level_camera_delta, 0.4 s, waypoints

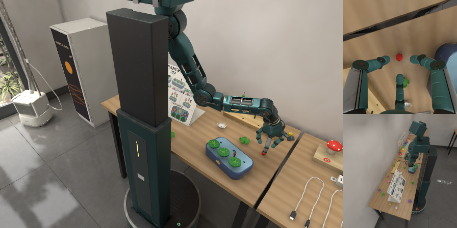R 475 781 775, -1 100 0, -100 -1 -4, 53, tips 0 -34 152, 31 18 152, -30 17 152. Base. Camera 845, 1 61 80, 100 -1 0

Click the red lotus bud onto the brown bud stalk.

R501503500500500500500t500500500i501500500m500500500 B500500500
